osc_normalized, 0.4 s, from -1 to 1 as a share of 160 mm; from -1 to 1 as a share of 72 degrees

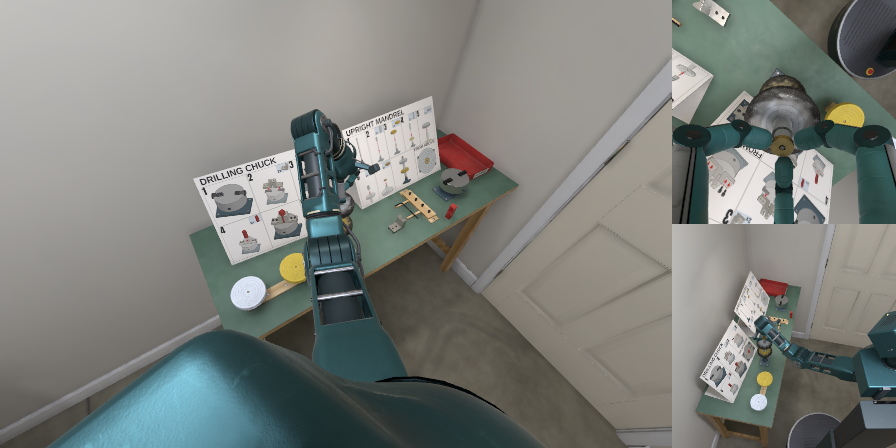R 454 438 264, -1 0 -100, -100 7 1, 25, tips 0 -22 135, 17 10 136, -18 10 135. Base. Head 46 52. Camera 82 55 825, 42 44 -79, 72 -69 0

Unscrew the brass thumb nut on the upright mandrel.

[0.003, 0.009, 0.003, 0.003, 0.002, -0.546, 0.76, 0.000, 0.042, 0.006, -0.023, -0.013, 0.007, 0.018, -0.013, 0.007, 0.000, 0.000, 0.000, 0.000, 0.000]
